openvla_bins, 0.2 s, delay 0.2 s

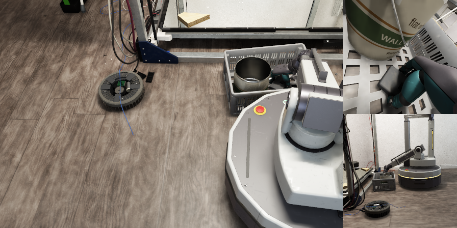R 550 -155 1561, 18 63 75, -74 -42 52, 70, tips 16 3 123, 21 88 123, 4 88 123, -12 90 119, -27 84 106. Camera 1239, -11 -60 -79

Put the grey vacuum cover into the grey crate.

128 125 124 128 128 128 209 128 125 127 128 132 127 128 132 128 128 132 128 128 131 126
